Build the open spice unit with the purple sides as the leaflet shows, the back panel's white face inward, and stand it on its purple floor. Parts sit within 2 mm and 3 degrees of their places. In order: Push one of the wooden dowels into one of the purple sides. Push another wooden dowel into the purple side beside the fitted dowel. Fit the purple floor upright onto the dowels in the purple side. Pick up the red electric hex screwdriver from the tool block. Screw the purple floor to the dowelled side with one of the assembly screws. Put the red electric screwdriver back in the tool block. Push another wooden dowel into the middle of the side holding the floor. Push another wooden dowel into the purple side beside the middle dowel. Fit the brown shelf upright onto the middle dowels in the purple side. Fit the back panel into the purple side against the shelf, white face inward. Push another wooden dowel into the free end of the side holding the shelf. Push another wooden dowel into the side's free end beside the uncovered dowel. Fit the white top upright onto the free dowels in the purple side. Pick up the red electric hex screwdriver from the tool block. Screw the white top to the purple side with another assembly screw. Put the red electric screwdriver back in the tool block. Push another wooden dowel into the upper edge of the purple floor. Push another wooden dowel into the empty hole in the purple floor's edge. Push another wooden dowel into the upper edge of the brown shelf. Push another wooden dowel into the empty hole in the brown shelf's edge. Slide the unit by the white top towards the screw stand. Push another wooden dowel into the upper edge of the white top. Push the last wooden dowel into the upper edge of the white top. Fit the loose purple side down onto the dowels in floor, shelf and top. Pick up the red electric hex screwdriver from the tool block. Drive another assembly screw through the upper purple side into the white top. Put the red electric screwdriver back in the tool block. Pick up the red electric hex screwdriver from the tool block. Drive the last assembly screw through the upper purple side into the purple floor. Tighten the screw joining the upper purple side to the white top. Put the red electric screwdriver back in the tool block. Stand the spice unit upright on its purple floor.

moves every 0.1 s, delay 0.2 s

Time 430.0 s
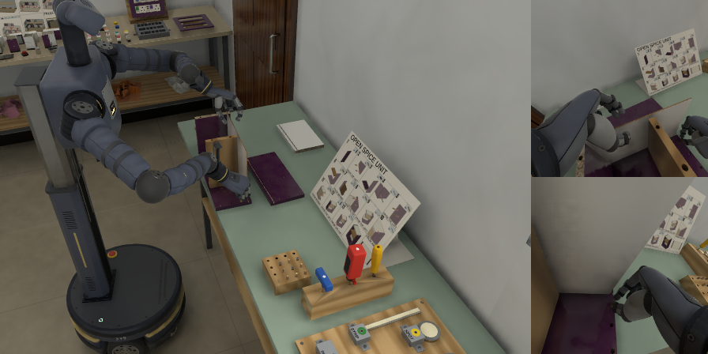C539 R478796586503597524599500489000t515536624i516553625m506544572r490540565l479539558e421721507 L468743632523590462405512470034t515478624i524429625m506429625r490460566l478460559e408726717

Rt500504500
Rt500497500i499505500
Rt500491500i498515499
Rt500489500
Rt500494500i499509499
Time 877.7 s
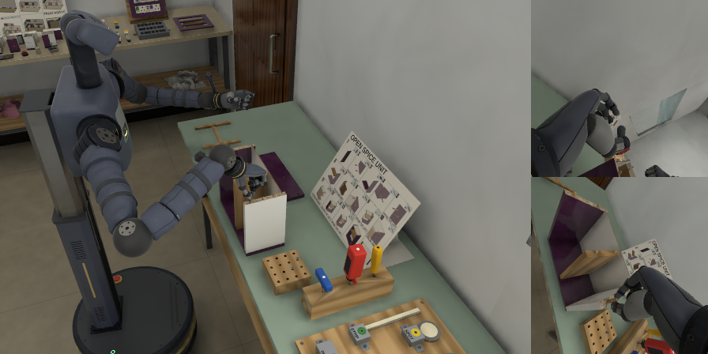C539 R490743525517598489551501586000t515536624i516556626m506543572r490540564l479539558e421714450 L479730647530467410406505467011t518471606i518434608m506457574r491460566l478460559e365752696

R499495500
R500490501
R500492501
hold
R500499500t500501500i500499500
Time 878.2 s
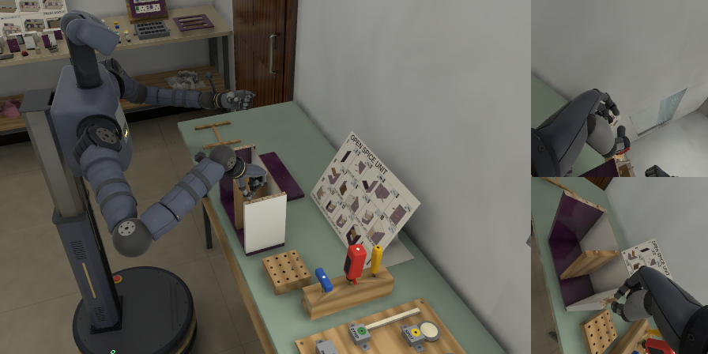C539 R490743525516598490551500586000t515536624i516555625m506543572r491540564l478539558e421714450 L480730647530467410406505467011t518471606i518434608m506457574r491460566l478460559e365752696

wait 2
Rt500501500i500499500
hold
Rt500499500i500502500
Rt500496500i499507500m500500502r500500502l500500501
Rt500494500i499510500l500500502
Rm500500502
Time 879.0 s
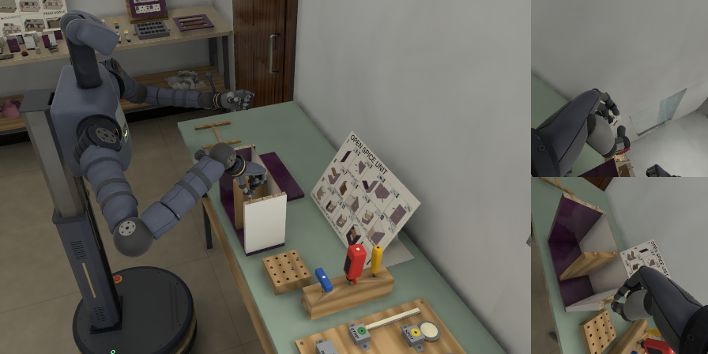C539 R490742525516598490552500586000t515536624i516554625m506543572r491540564l478539558e421714451 L480730647530467410406505467011t518471606i518434608m506457574r491460566l478460559e365752696

hold
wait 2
R499499499
R497496495
R495494492
R495499492
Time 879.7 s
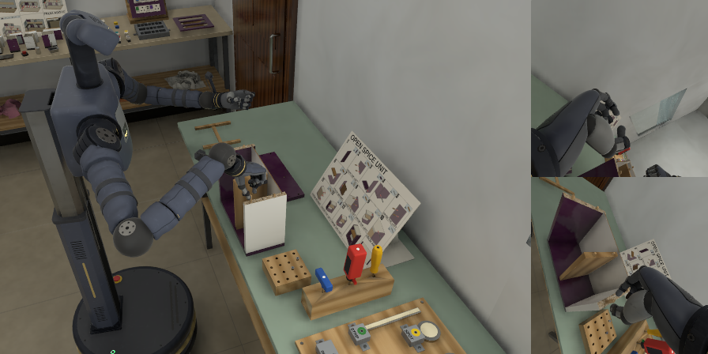C539 R490742525516598490551500586007t515531624i515563625m506543574r490540566l478539560e421714451 L480730647530467410406505467011t518471606i518434608m506457574r491460566l478460559e365752696

R495505493
R497509496
R498511499499500501500
R499514500
R498515500499500502500
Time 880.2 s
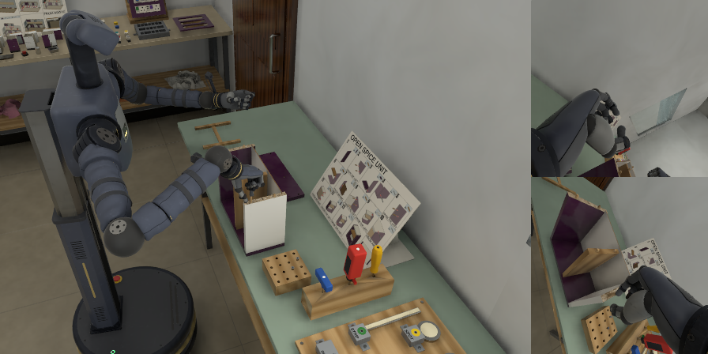C539 R488742522517598490552500586008t515531624i515564625m506543574r490540566l478539560e417711448 L479730647530467410406505467011t518471606i518434608m506457574r491460566l478460559e365752696

R497515499499500503500
R496514499i500499500
R496513499499499503500
hold
hold
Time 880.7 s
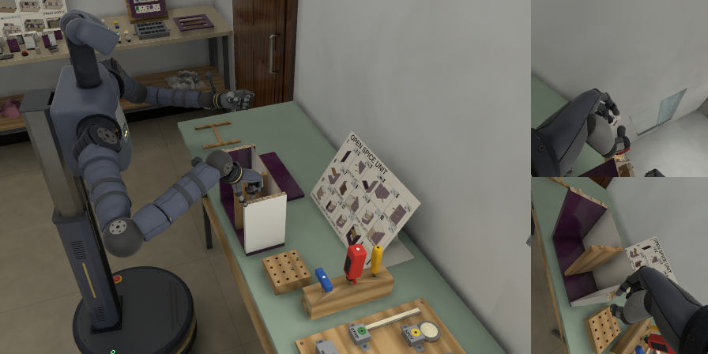C539 R488746522516598490552500585008t515531624i515564625m506543574r490540566l478539560e416711448 L479730647530467411406505467011t518471606i518434608m506457574r491460566l478460559e365752696

R499501500499500502500i500498500
R501489500499500500500
R502478500i500497500
R500473500i500499500
R499482501500500500500
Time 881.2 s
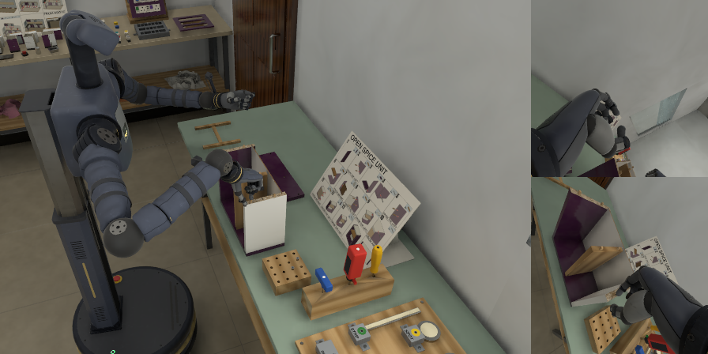C539 R487745522515598490552501586008t515530624i515564625m506543574r490540566l478539560e417711448 L479731647530467411406504467011t518471606i518434608m506457574r491460566l478460559e365752696

R500493501i500501500
hold
hold
hold
hold
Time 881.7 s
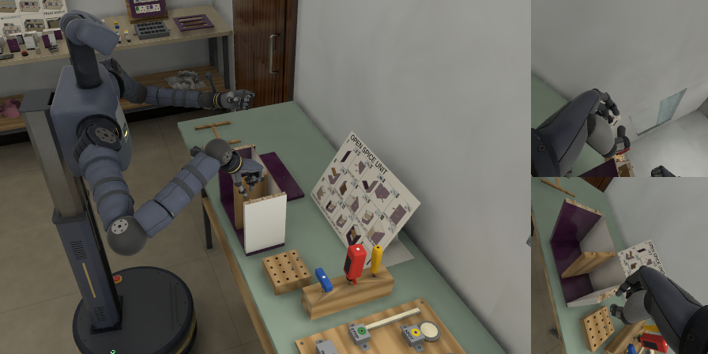C539 R488736522516598490552500586007t515530624i515563625m506543574r490540566l478539560e418711449 L479730647530467411406505467011t518471606i518434608m506457574r491460566l478460559e365752696

Lt500502502i499497502m500500501
Lt500512511i498485506m500497509r499501505l501501501
Lt500534516i497463509m498473535r498491529l501501516
Lt497554504i502447500m498435539r496457547l497480541
Lt497551490i505452492m498421522r496419535l490440540
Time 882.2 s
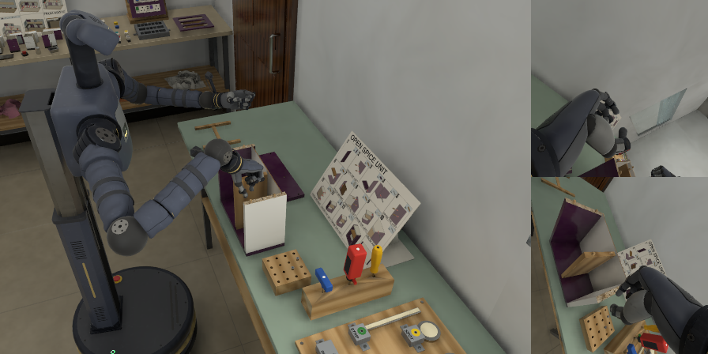C539 R488737522516598490552501586008t515530624i515563625m506543574r490540566l478539560e419711449 L480730647530467410406505467023t518478613i516425612m506455580r490461569l479461560e365752696

Lt496532486i503472490m500442502r499420510l490417509
Lt499513490i503489494m501473493l493434484
Lm501489495r501480491l498468479
Lt501503497m500494497l500491490
L500500500i501500500l501497497
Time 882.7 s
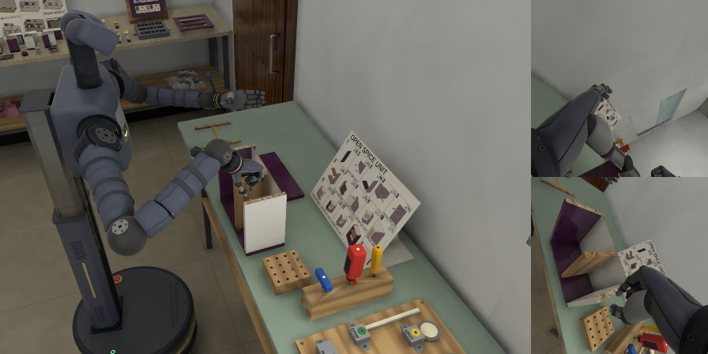C539 R488737522516598490552501586008t515530624i515563625m506543574r490540566l478539560e419711449 L480730647530467411406505467096t514535608i520370607m504375611r487373607l469380589e365752696

L503501500501498500500
L507502500503495499500
L512503500506492498500
L517504500508489498500
L521506501510486498500e511509491
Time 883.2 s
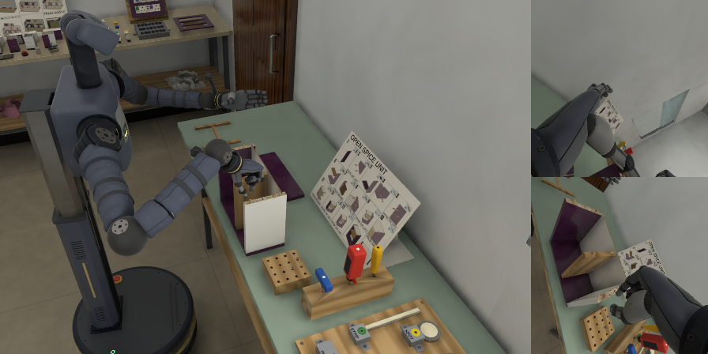C539 R488737522516598490552501586008t515530624i515563625m506543574r490540566l478539560e419711449 L482731647534469411408507463096t515537607i521370607m504370608r487369605l469375583e365753695

Re498496499 L525508501513484498500e513510488
L528511500516482500500e515513484
L530513500518481502500
L531516499520481504500
L530517498522481506500e521514476
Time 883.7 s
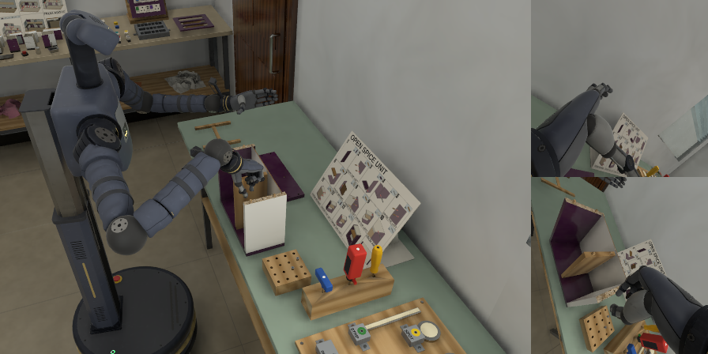C539 R488737522516598490552501586008t515530624i515563625m506543574r490540566l478539560e418710449 L496736648558489419422520441096t515537607i521370607m504370608r487369605l469375584e372759689

L529519496524482509500e522516471
L526523494525484513500e523513471
L522525493526487516500e524510471
L518526491527490518500e524508470
L513527487527494520500e524506470
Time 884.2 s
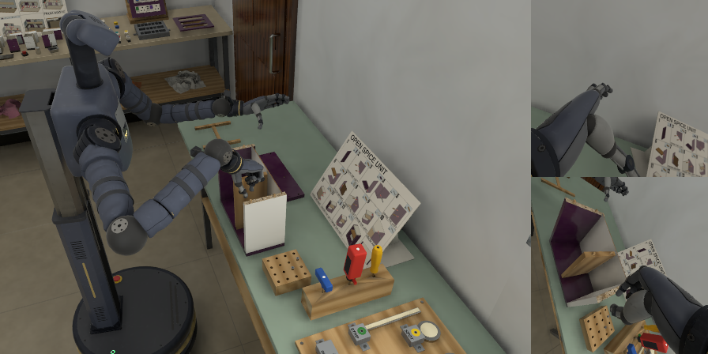C539 R488737522516598490552501586008t515530624i515563625m506543574r490540566l478539560e418710449 L512749647578531445437536431096t515537607i521370607m504370608r487369605l469375584e383766677

L507528487525497522500e523504471
L500533494523498526500e521501476
L494537500520499528500e518498481
L489535502518501528500e516497484
L485531500515504526500e514497485
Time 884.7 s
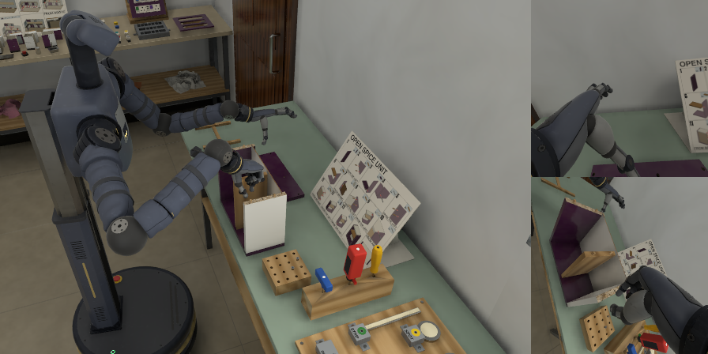C539 R488737522516598490552501586008t515530624i515563625m506543574r490540566l478539560e418710449 L515767644557578476426537443096t515537607i521370607m504370608r487369605l469375584e396769662

L484525498513505524500e513497487
L483520496511506522500e512497488
L484514496508506519500e510497490
L486510496506505515500e508497492
L490507497505504511500e506497494
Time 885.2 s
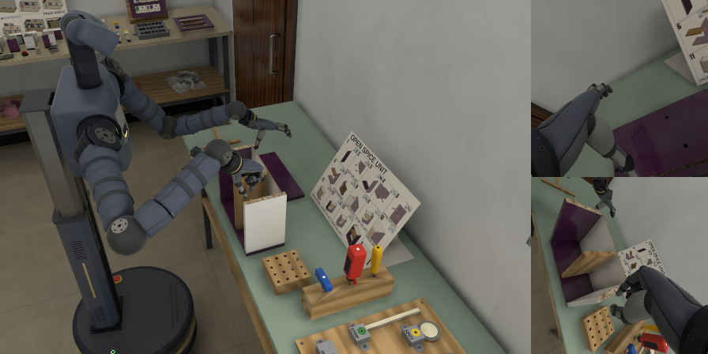C539 R488737522516598490552501586008t515530624i515563625m506543574r490540566l478539560e418710449 L506782643515599495411511457096t515537607i521370607m504370608r487369605l469375584e403767654

L493504498503503507500e504498496
L496502499501501504500
hold
hold
hold
